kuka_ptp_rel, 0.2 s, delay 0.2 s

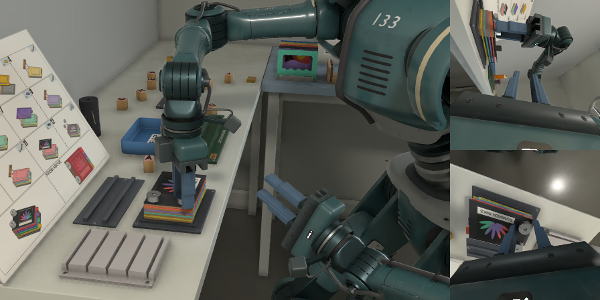R joints 86 10 -94 89 -94 86 -115, 434 23 59, 0 0 -100, -24 97 -1, 34. L joints 16 60 -82 124 56 49 52, 295 74 91, 59 -73 34, -30 19 93, 24. Torso joints 342. Base. Camera 499 829 517, -15 -90 -42, -99 16 2

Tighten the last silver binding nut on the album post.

R: PTP_REL {A1 0.04, A2 0.08, A3 -0.03, A4 0.06, A5 0.04, A6 -0.08, A7 -3.22}
R: GRIP(21.4)
